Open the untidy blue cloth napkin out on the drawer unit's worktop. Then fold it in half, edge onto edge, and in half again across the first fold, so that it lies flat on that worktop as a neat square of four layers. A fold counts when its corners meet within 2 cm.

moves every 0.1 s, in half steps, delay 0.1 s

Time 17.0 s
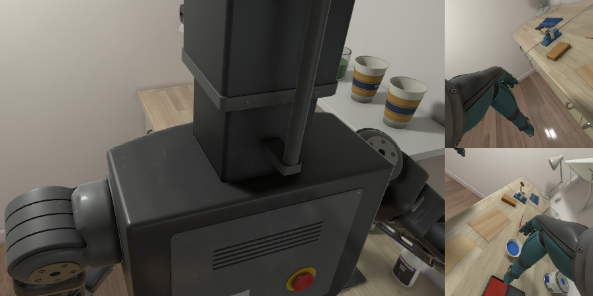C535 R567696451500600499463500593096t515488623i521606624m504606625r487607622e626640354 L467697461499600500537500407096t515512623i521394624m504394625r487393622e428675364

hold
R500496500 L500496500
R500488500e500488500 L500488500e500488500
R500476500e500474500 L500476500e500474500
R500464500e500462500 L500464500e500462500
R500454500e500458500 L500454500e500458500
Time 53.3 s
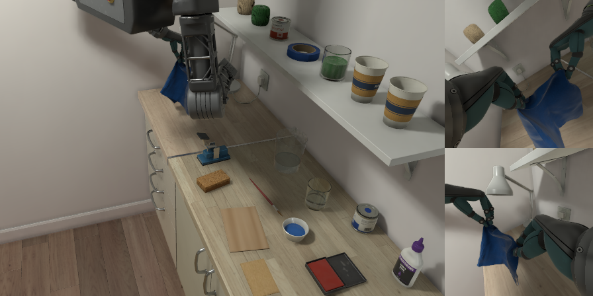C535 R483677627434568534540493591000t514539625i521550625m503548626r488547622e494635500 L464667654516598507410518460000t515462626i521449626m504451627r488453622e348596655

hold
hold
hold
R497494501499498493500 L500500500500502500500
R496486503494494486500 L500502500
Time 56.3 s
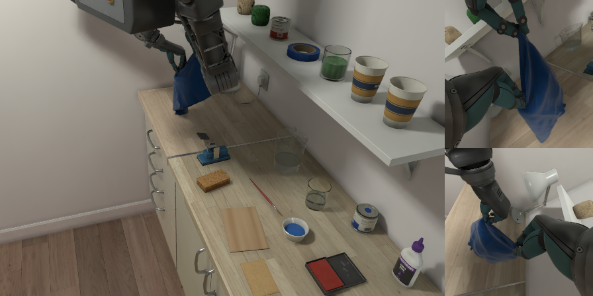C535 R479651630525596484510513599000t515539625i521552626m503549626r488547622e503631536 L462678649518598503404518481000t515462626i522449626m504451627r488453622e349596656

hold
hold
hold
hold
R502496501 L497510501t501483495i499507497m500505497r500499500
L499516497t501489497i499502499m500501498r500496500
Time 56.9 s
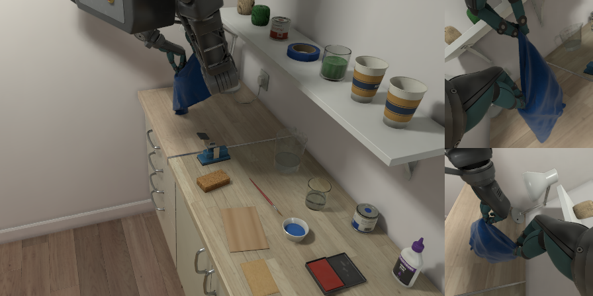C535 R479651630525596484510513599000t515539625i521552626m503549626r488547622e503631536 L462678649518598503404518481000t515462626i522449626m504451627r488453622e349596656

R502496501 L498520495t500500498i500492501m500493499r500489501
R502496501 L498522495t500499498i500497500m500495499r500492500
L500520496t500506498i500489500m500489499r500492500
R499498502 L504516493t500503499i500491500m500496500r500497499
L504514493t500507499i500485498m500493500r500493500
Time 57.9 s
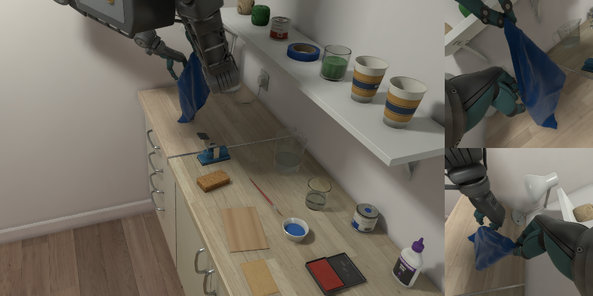C535 R479650630526596486505513599000t515540625i521552626m503549626r488547622e504631536 L462684647517598503403517481018t515469624i521437625m504437625r487437622e350601653

R498494499500466500500 L495488522500496500500m500499500
R498492499500466500500 L495488524500496500500t500502500i500499500m500498500r500498500
R498492499500466500500 L494488526500496500500
R498494499499466502500 L495490524500496500500i500498500m500498500r500498500
R498494499499466502500 L495488524500496500500
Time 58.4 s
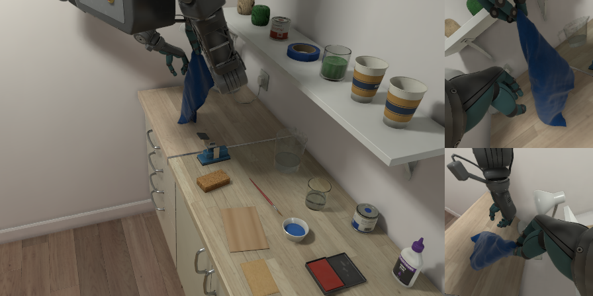C535 R479648630529596494476513596000t515540625i521551626m503549626r488547622e510629535 L461681653517599504404517477021t515471624i521436625m504435625r487435622e349597655

R498494499500466500500 L495488524500496500500t500502500i500498500m500499500
R496494498500466500500 L495488524500496500500m500499500r500499500
R498494499500466500500 L495488524500496500500m500499500r500499500
R498492499499466502500 L495488522i500499500m500499500
R498494499499468502500 L494490521500498500500
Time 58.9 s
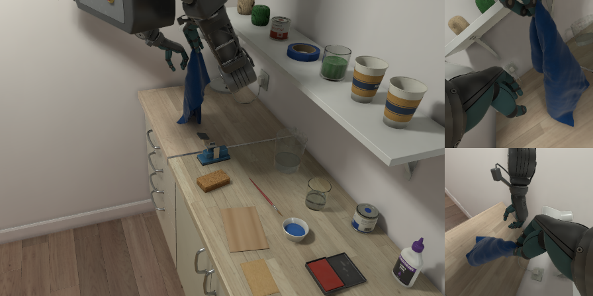C535 R478647630529596503448513584000t515540625i521551626m503549626r488547622e517626534 L459678659517598504405517474025t514473625i521433625m504433625r487433622e348594657

R500494500500472500500 L496494516500498500500
R500496500500480500500 L497496510
R500498500500490500500
hold
hold
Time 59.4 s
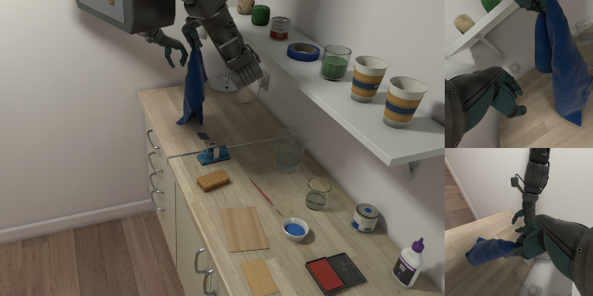C535 R478645630528596509431513571000t515539625i521551626m503549626r488547622e521624535 L459677663517598505405517473026t514473625i521433625m504433625r487432622e348591659

hold
hold
hold
hold
hold
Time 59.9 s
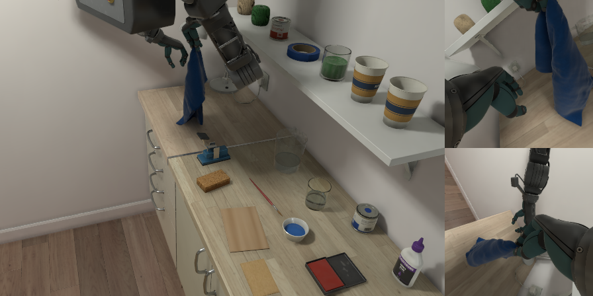C535 R478646630528596509431513571000t515539625i521551626m503549626r488547622e521624535 L459677663517599505405517473026t514473625i521433625m504433625r487432622e348591659

hold
hold
hold
hold
hold
Re514492503
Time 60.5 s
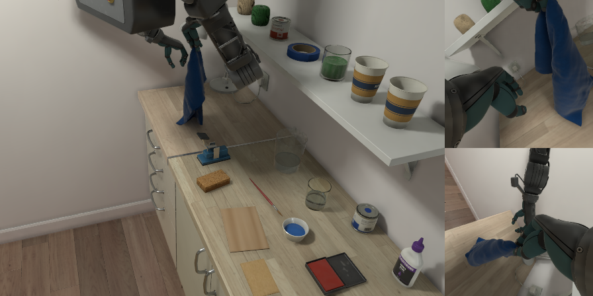C535 R478646630528596509431513571000t515539625i521551626m503549626r488547622e521624535 L459677663517599505405517473026t514473625i521433625m504433625r487432622e348591659

Re539474511
R502498501e559456516 L502500501
Re562448520
Re559444521
Re554442522
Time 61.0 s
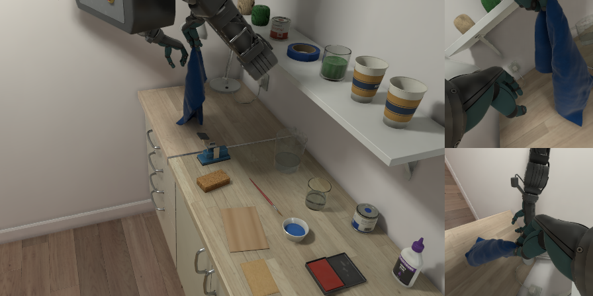C535 R478646630528596509431514571000t515539625i521551626m503549626r488547622e531616538 L459677663517599505405517473026t514473625i521433625m504433625r487432622e348591659

R499498502e549440522
R499498502e546436525
Re541434525
Re537432525
R500498500e532430525
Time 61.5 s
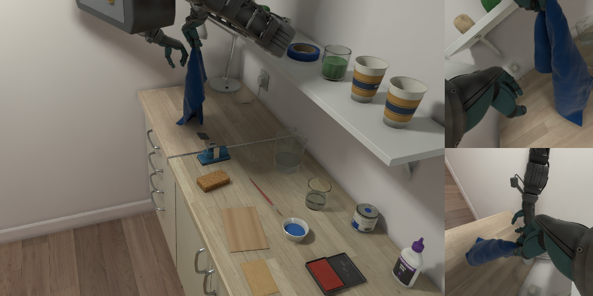C535 R478646630528596509431514571000t515539625i521551626m503549626r488547622e543600544 L459677663517598505405517473026t514473625i521433625m504433625r487432622e348591659

Re529428528
R499498502e523428530
R499498502502500501500e519438521
R501496503506506505500e514470498
R502494501513510511500
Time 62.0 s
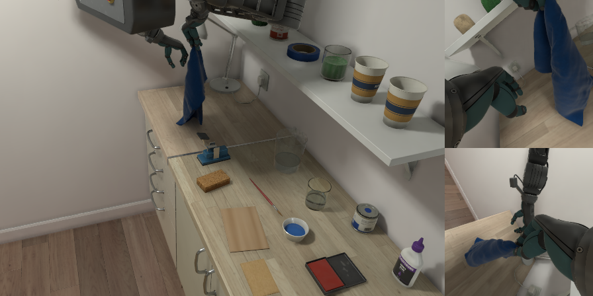C535 R478645630528596510431513572000t515539625i521551626m503549626r488547622e550583551 L459677663517599505405517473026t514473625i521433625m504433625r487432622e348591659

R502492501519516516500
R504490502522520518500
R504488502524522519500
R504490502524520519500
R503490504524520519500
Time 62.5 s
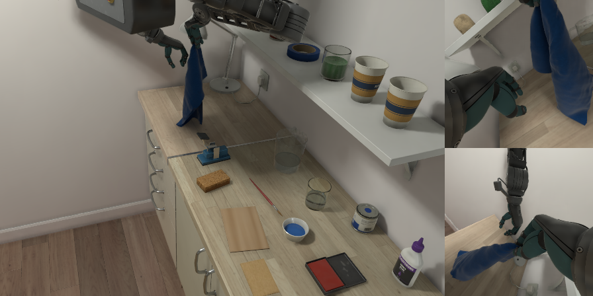C535 R478643632516596523444489582000t515539625i521551626m503549626r488547622e552589541 L459677663517599505405517473026t514473625i521433625m504433625r487432622e348591659

R503492504524520519500
R503492504524522519500
R503494504524522519500
R503494504524522519500
R504494504524520519500
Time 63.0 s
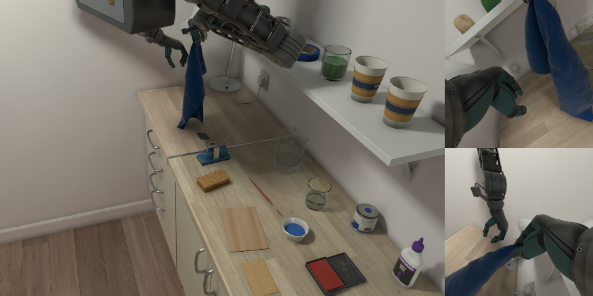C535 R478640633506591541464463586000t515539625i520551626m503549626r488547622e548601527 L459677663517599505405517473026t514473625i521433625m504433625r487432622e348591659

R504494504524520519500e464550451
R504496504525522517500
R503496504521526513500
R500496504516530508500
R500494509512534504500e441548493
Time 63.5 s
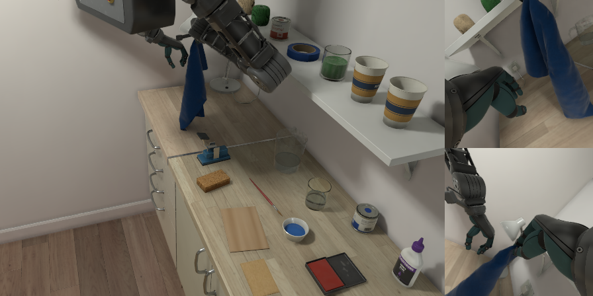C535 R479638635504582557489443582000t515539625i520551626m503549626r488547622e538615515 L459677663517599504405517473026t514473625i521433625m504433625r487432622e348591659

R498494508508536502500
R500494509509536500500
R500496509509536500500
R500496509509538500500
R499494511507538499500
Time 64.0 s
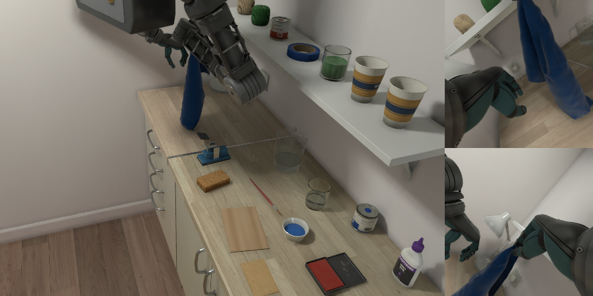C535 R480636638521577560515437576000t515539625i520551626m503548626r488547622e521627515 L459677663517599505405517473026t514473625i521433625m504433625r487432622e348591659

R499496511507536499500e439526528
R501496512509536500500e442520531
R501498512508536502500e439516532
R501498512506538501500e438512534
R503498513507538499500
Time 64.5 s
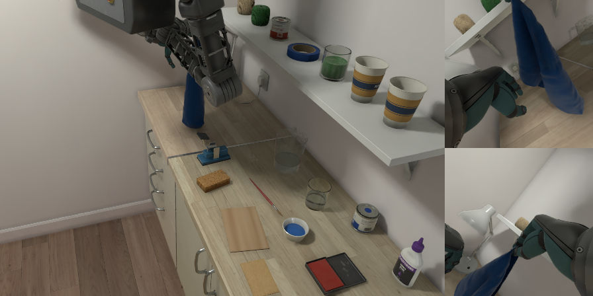C535 R481635640540573555539432562000t515539625i520551626m503548626r488547622e505633522 L459677663517599505405517473026t514473625i521433625m504433625r487432622e348591659

R503496513507534499500
R502496510506528501500
R501498507504520500500
R501500503503510499500
hold
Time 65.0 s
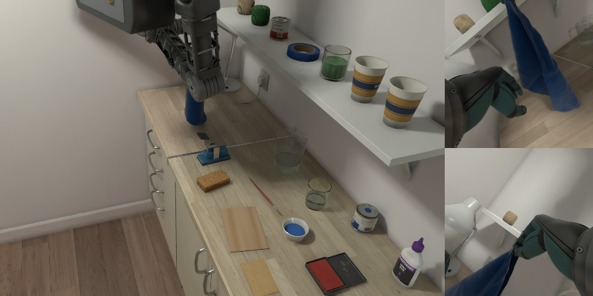C535 R482635643553571547553429547000t515539625i520551626m503548626r488547622e492634531 L459677663517599505405517473026t514473625i521433625m504433625r487432622e348591659

R500500500
hold
hold
hold
hold
